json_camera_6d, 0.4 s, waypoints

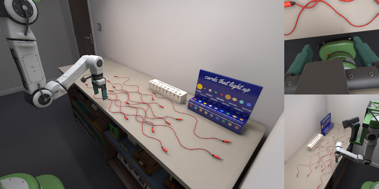R -277 4 973, -1 87 49, 70 35 -62, 94. Base. Camera 576, 0 -87 -50
{"arm": {"position": [-0.277, 0.004, 0.973], "rotation": [0.711, -0.343, 0.614, 0.703, 0.354, -0.617], "gripper": 0.094}, "base": [0.000, 0.000, 0.000]}

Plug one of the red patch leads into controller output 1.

{"arm": {"position": [-0.278, 0.004, 0.974], "rotation": [0.711, -0.343, 0.614, 0.703, 0.353, -0.617], "gripper": 0.094}, "base": [0.078, -0.030, -0.018]}
